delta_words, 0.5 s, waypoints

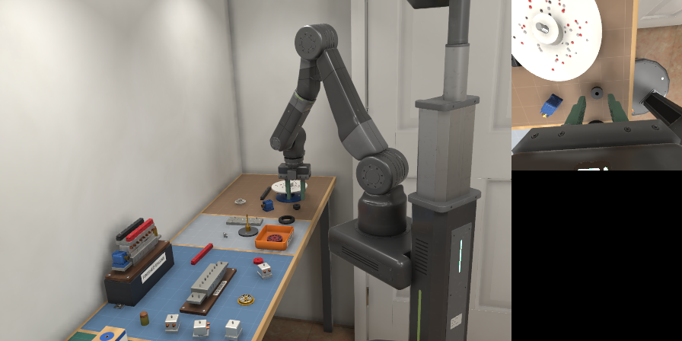R 101 635 1625, 0 100 0, 95 0 -30, 41. Camera 688, -2 31 95, 100 7 0

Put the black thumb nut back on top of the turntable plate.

R down 18 near 1 tipaway 0
